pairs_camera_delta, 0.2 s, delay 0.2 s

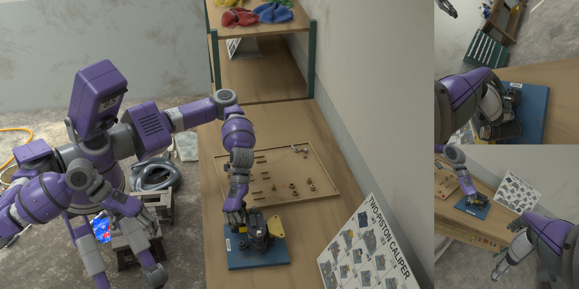R -229 229 1359, 8 83 56, 99 1 -16, 96, tips 15 -12 123, 21 106 124, 4 106 125, -13 107 122. L 76 266 1631, 34 88 34, 59 -48 65, 8, tips 17 -30 107, 18 -62 108, 6 -44 68, -10 -41 60. Base. Camera 2014, -7 -83 -55

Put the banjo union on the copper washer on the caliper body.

L: position x=-2 y=-25 z=-17 grip=+7 thumb thumb_x=-1 thumb_y=+5 thumb_z=+0 index index_x=-1 index_y=-7 index_z=+0 middle middle_x=+0 middle_y=+1 middle_z=+5 ring ring_x=+0 ring_y=+1 ring_z=+4 | base forward=+0 left=+0 turn_left=+0.0
